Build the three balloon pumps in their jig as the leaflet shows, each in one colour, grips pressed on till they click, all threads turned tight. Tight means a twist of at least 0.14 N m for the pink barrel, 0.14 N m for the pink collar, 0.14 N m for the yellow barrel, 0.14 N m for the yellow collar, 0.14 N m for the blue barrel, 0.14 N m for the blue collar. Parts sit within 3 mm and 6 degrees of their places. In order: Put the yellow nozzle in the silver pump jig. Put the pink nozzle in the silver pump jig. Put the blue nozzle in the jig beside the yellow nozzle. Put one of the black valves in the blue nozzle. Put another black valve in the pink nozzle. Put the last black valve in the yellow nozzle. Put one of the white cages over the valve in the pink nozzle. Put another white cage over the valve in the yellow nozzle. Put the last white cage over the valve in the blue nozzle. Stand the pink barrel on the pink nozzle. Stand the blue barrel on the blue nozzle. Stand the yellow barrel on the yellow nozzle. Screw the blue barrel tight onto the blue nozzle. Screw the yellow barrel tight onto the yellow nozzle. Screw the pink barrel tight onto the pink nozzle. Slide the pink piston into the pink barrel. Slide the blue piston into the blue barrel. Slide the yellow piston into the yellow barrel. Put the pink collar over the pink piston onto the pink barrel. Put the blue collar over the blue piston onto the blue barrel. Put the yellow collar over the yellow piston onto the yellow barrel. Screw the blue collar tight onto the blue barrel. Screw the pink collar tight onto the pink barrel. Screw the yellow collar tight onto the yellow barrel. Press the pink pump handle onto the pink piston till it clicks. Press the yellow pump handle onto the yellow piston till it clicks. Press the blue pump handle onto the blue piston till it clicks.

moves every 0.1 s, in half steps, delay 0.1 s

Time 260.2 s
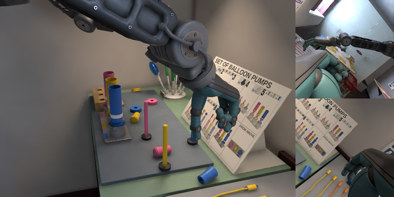C523 R531571369501600498587500550059t515510624i524584625m506584625r490540566e441477324 L486527450419515443443500582061t515491624i524415625m506415625r490460566e435528543

L461532483542502492500
L451592483555500487500e497490525
L451612487558498486500e496492522
L456614494557496483500
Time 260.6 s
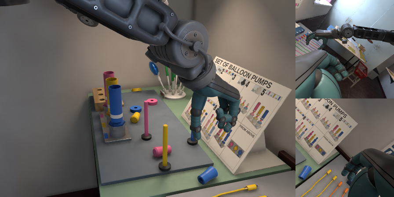C523 R531571369501600498587500550059t515510624i524584625m506584625r490540566e441477324 L479529448420533450443482580061t515491624i524415625m506415625r490460566e436524548

L464604500555494482500
L473586505548492483500
L480568508539492483500
L485550508530494488500
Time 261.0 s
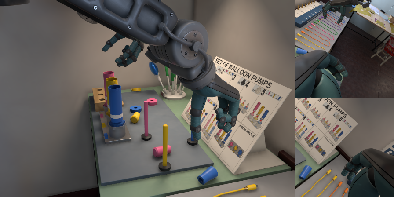C523 R531571369501600498587500550059t515510624i524584625m506584625r490540566e441477324 L472551448426557465437460567061t515491624i524415625m506415625r490460566e437521552

L490534506522494491500
L495518502512496495500
hold
hold
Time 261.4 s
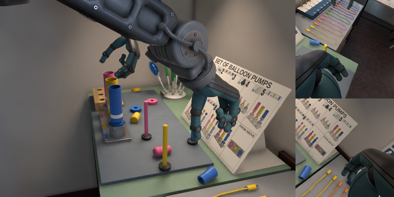C523 R531571369501600498587500550059t515510624i524584625m506584625r490540566e441477324 L470559449432567472432455557061t515491624i524415625m506415625r490460566e437520553

hold
Le496508494
Le484532483
Le470552470
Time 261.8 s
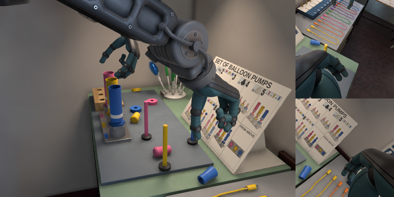C523 R531571369501600498587500550059t515510624i524584625m506584625r490540566e441477324 L470559450432568472432455557061t515491624i524415625m506415625r490460566e437520553

Le464560460
L501498498e464556456
Le463554453
L502498501e463550449
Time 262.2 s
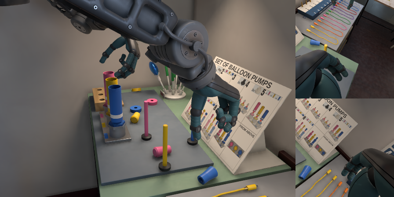C523 R531571369501600498587500550059t515510624i524584625m506584625r490540566e441477324 L470559449432567472432455557061t515491624i524415625m506415625r490460566e430531546

Le463546444
L500500500e473532456
Le486514478
hold
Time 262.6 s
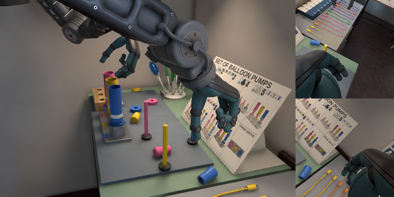C523 R531571369501600498587500550059t515510624i524584625m506584625r490540566e441477324 L469559449432567472432455557061t515491624i524415625m506415625r490460566e423540536

hold
hold
L496514505511496496500
L493530510520492490500
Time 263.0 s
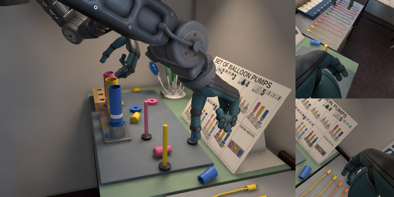C523 R531571369501600498587500550059t515510624i524584625m506584625r490540566e441477324 L469560450432569473431454556061t515491624i524415625m506415625r490460566e422540536

L490542515532486484500
L490546520537480478500
L492540525541474471500
L493532528539470466500
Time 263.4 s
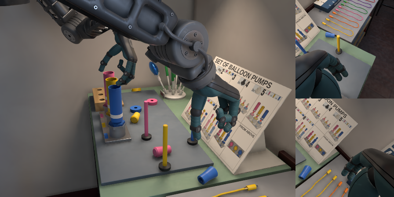C523 R531571369501600498587500550059t515510624i524584625m506584625r490540566e441477324 L468568453443581483421452538061t515491624i524415625m506415625r490460566e421540538

L497518530534468463500
L499504530530464461500
L499488530525462459500
L498478528521462457500
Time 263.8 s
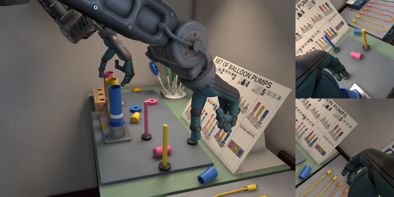C523 R531571369501600498587500550059t515510624i524584625m506584625r490540566e441477324 L469571461473596494404474504061t515491624i524415625m506415625r490460566e418541543

L496472527515462460500
L497478525509466464500
L497512516505478476500
L498546508503490488500
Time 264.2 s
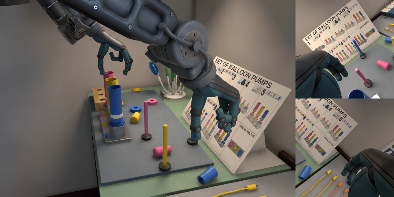C523 R531571369501600498587500550059t515510624i524584625m506584625r490540566e441477324 L469567465497600498402497482061t515491624i524415625m506415625r490460566e415542544

L499556502
L502542501
L500524500
hold
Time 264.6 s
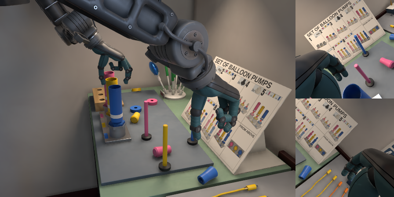C523 R531571369501600498587500550059t515510624i524584625m506584625r490540566e441477324 L469577466500600499402500479061t515491624i524415625m506415625r490460566e411544545

hold
hold
L502512501t500496500i500502500m500502500
L503524499t501485499i499508500m500507499r500500498
L500530500502500501500t501494500i500503500m500503500r500500499
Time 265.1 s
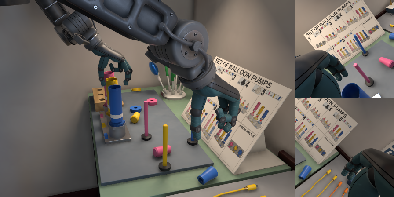C523 R531571369501600498587500550059t515510624i524584625m506584625r490540566e441477324 L469578466500600499402500480058t515489625i524416625m506416625r490460566e410544545

L499526497502502501500t500503500i500499500m500500501r500500501e502500501
L501522498i500497500m500498501r500500501
L502516501m500499500
hold
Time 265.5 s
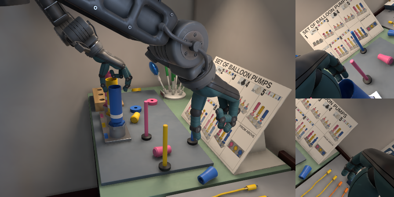C523 R531571369501600498587500550059t515510624i524584625m506584625r490540566e441477324 L469583466499600500402499480055t515487624i524418625m506418626r490460566e411544545

hold
L500500500
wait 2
Lt500494500i500505500m500505500
hold
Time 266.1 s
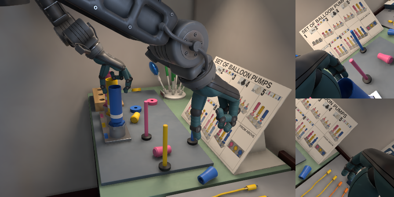C523 R531571369501600498587500550059t515510624i524584625m506584625r490540566e441477324 L469584466499600500402499480056t515489624i523418625m506418625r490460566e410544545

Li500505500m500505500
Lt500496500i500505500m500505500
Lt500496500i500505500m500505500
Lt500496500i500505500m500505500
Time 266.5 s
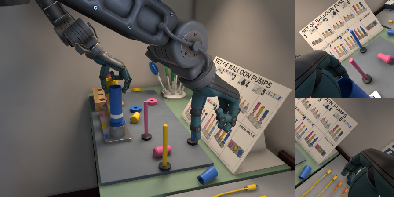C523 R531571369501600498587500550059t515510624i524584625m506584625r490540566e441477324 L469584466499600500402499480042t515482625i523426626m506426625r490460566e410544545

Lt500501500i500505500m500501500
Lt500497499i500502499m500502499
Lt501488498i500504499m500505498r500500498
Lt501480496i499506498m500508497r500500497
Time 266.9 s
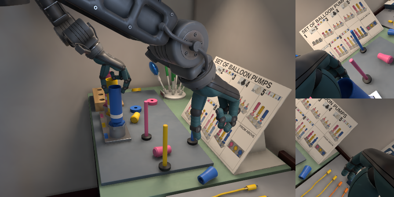C523 R531571369501600498587500550059t515510624i524584625m506584625r490540566e441477324 L469584466499600500402499480040t515482624i524428625m506427625r490460566e410544545

L500500500501510498500t502479496i499508499m500509498r500500497
L501500498501528498500i499510498m500510497r500500497
L500500500502556501500t501481496r500500497
L500500500502586501500r500500497e523450580
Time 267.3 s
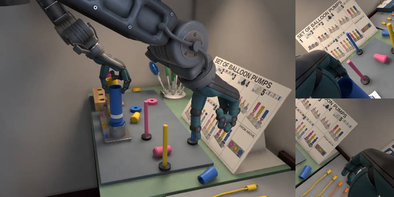C523 R531571369501600498587500550059t515510624i524584625m506584625r490540566e441477324 L469584466499600500400499500038t516481624i524428625m506428625r490460561e411542550

L500502500500606500500r500500497
L500502500500614500500
L500500500500612500500r500499497e553412566
L500500500499606502500
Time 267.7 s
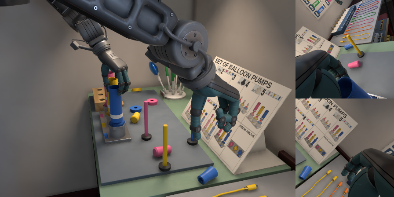C523 R531571369501600498587500550059t515510624i524584625m506584625r490540566e441477324 L469584466500600502421499561038t516481624i524428625m506428625r490460559e416532563

L500500500499600502500
L500500500499592502500r500499499
L500500500499584502500
L502500501499582502500e558446477
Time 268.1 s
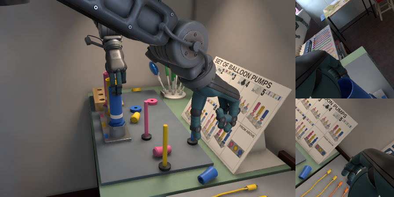C523 R531571369501600498587500550059t515510624i524584625m506584625r490540566e441477324 L469584466500600501482499598038t516481624i524428625m506428625r490458556e433511568

L500500500499584502500r499499500
L501500498499584502500
L499500497499592502500
L498500499502604501500
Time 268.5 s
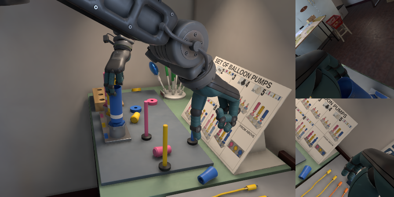C523 R531571369501600498587500550059t515510624i524584625m506584625r490540566e441477324 L469584466500600500540500592038t516481624i524428625m506428625r489457556e441508560

L500500500502612501500e549494413
L500500500502614501500
L500500500502614501500
L500500500503614499500e537484402
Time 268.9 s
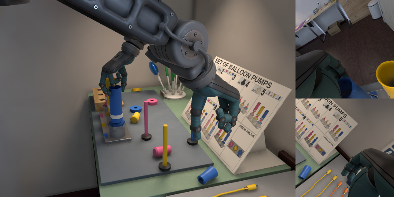C523 R531571369501600498587500550059t515510624i524584625m506584625r490540566e441477324 L469584466500600499589500546038t516481624i524428625m506428625r489457556e448507547

L500500500503614499500
L502500501503614499500e505518420
L502500501503614499500e487544436
L500500500501612498500e484542450
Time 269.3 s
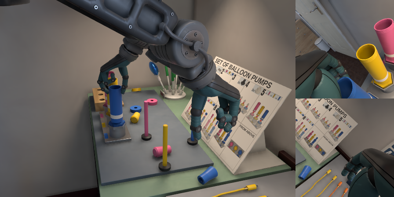C523 R531571369501600498587500550059t515510624i524584625m506584625r490540566e441477324 L469584466500600499595500468038t516481624i524428625m506428625r489457556e453507529

L502500501502600496500e490524466
L503500499502582496500
L501500498503554499500e501498489
hold
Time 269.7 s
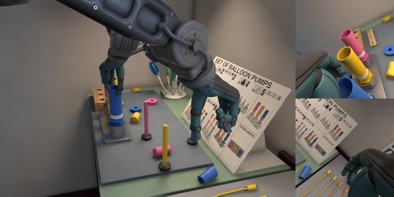C523 R531571369501600498587500550059t515510624i524584625m506584625r490540566e441477324 L469584466499600499554500416038t516481624i524428625m506428625r489457556e451512521

L500498500501506498500
hold
hold
hold
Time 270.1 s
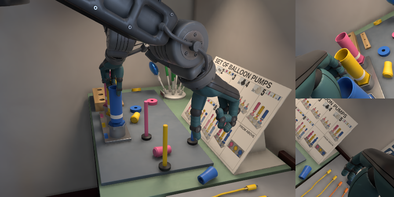C523 R531571369501600498587500550059t515510624i524584625m506584625r490540566e441477324 L469584466500600500552500414038t516481624i524428625m506428625r489457556e451512521

L501500498500498500500t500487498i499506499m500506499
L501498498500494500500t500497500i500501500m500501500
L501498498500482500500t500502500i500498500m500499500
L500500500498464499500t500503500i500496500m500497500
L500500500498432499500t500506500i500493500m500493500r500500501
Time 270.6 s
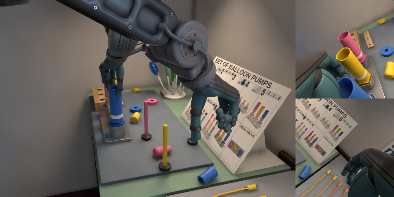C523 R531571369501600498587500550059t515510624i524584625m506584625r490540566e441477324 L469584466500600500559500419042t515483625i524426625m506426625r489457556e451512521

L500500500498406499500t500506500i500493500m500492500r500501505e482526527
L500502500499390502500t500503500m500495500r501503506e491510542
L500502500499388502500r501502507e496496558
L500500500500388500500
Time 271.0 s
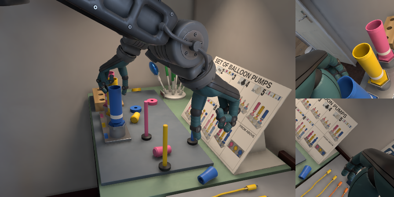C523 R531571369501600498587500550059t515510624i524584625m506584625r490540566e441477324 L469584466500600500598500482054t515488624i524419625m507419625r490460562e448516529

L498498499498388499500r500500503e467522582
L498500499497386501500
L500500500497386501500r500500501
L500502500498386499500
